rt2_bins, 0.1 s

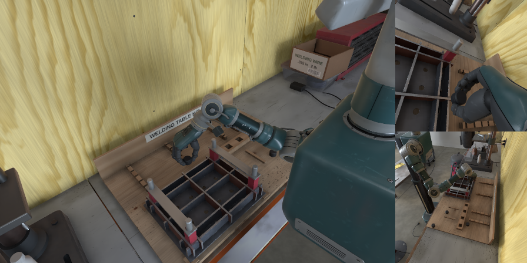R 514 -9 138, 1 0 -100, 45 89 0, 22, tips 15 26 124, 24 63 126, 7 63 125, -10 43 55, -22 42 50. Base. Camera 25 371 749, 58 -53 -62, -70 -71 -6

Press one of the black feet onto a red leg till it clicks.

0 115 141 134 128 128 132 236 128 128 128 128 128 128 128 128 128 128 128 128 128 128 128 128 128 128
